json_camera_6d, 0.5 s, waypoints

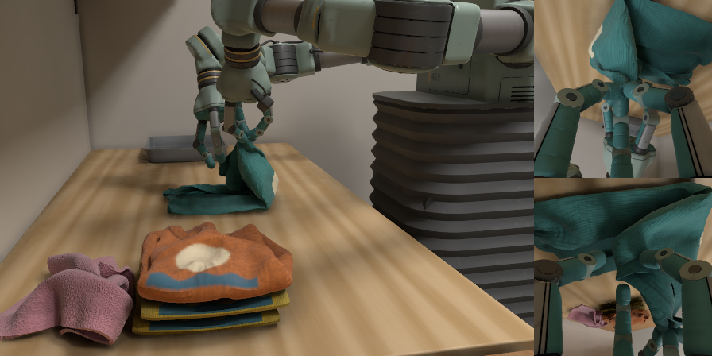R -90 -39 1010, 15 98 -15, 83 -21 -52, 42, tips 0 -29 146, 25 14 146, -25 15 146. L -40 -81 926, 0 76 65, -57 53 -63, 1, tips 0 9 144, 7 -6 143, -5 -6 143. Base. Camera 289, 0 -97 -24
{"right": {"position": [-0.090, -0.039, 1.010], "rotation": [0.542, 0.050, 0.839, 0.828, -0.205, -0.522], "gripper": 0.042, "thumb": [0.000, -0.029, 0.146], "index": [0.025, 0.014, 0.146], "middle": [-0.025, 0.015, 0.146]}, "left": {"position": [-0.040, -0.081, 0.926], "rotation": [0.824, 0.364, -0.435, -0.567, 0.534, -0.627], "gripper": 0.001, "thumb": [0.000, 0.009, 0.144], "index": [0.007, -0.006, 0.143], "middle": [-0.005, -0.006, 0.143]}, "base": [0.000, 0.000, 0.000]}

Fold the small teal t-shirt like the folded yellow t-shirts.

{"right": {"position": [-0.087, -0.031, 1.010], "rotation": [0.544, 0.049, 0.838, 0.826, -0.205, -0.524], "gripper": 0.039, "thumb": [0.000, -0.026, 0.146], "index": [0.021, 0.012, 0.145], "middle": [-0.022, 0.012, 0.145]}, "left": {"position": [-0.040, -0.082, 0.926], "rotation": [0.823, 0.364, -0.436, -0.567, 0.534, -0.627], "gripper": 0.017, "thumb": [0.000, -0.010, 0.132], "index": [-0.016, 0.009, 0.124], "middle": [0.017, 0.010, 0.123]}, "base": [0.000, 0.000, 0.000]}
